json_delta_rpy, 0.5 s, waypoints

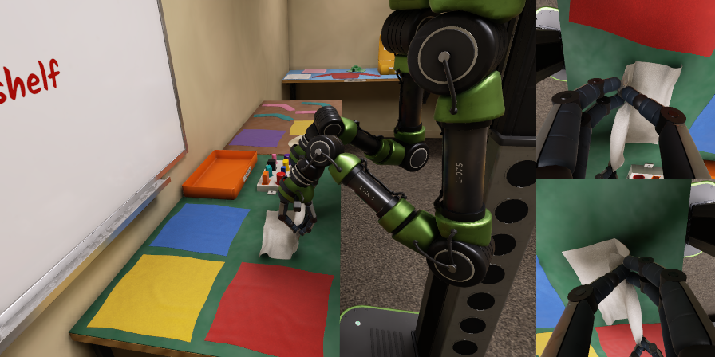R 362 -85 102, 0 0 -100, -100 6 0, 0, tips 0 -4 146, 12 6 147, -12 8 148. L 358 114 94, 0 0 -100, 100 8 0, 0, tips 0 4 145, 12 -14 145, -12 -8 147. Base. Camera 252 822 614, 22 -86 -46, -98 -21 -6

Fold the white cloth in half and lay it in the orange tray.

{"right": {"position": {"x": 28.8, "y": 0.3, "z": -15.5}, "thumb": {"thumb_x": 0.0, "thumb_y": 9.1, "thumb_z": -4.0}, "index": {"index_x": 0.0, "index_y": -6.1, "index_z": -2.3}, "middle": {"middle_x": 0.0, "middle_y": -8.4, "middle_z": -3.4}}, "left": {"position": {"x": 22.8, "y": 1.0, "z": -13.7}, "rotation": {"roll": 0.0, "pitch": -0.1, "yaw": 0.0}, "thumb": {"thumb_x": 0.0, "thumb_y": -5.5, "thumb_z": -2.6}, "index": {"index_x": 0.0, "index_y": 0.9, "index_z": -0.6}, "middle": {"middle_x": 0.0, "middle_y": 6.3, "middle_z": -3.0}}, "base": {"forward": 0.0, "left": 0.1, "turn_left": 0.0}}
